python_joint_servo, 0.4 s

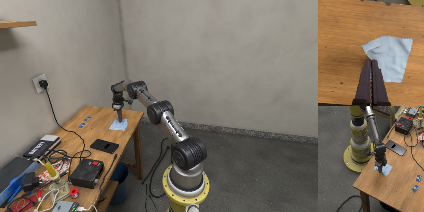R joints 44 67 7 41 0 63 -44, 465 -443 786, 3 -3 -100, -1 100 -3, 2. Camera 18 411 1432, 18 -85 -50, -98 -20 0
arm.servo_j([0.763, 1.162, 0.121, 0.714, 0.004, 1.102, -0.775])
arm.gripper.move(0.002)

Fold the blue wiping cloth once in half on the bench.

arm.servo_j([0.676, 0.905, 0.279, 0.987, -0.237, 0.798, -0.540])
arm.gripper.move(0.003)
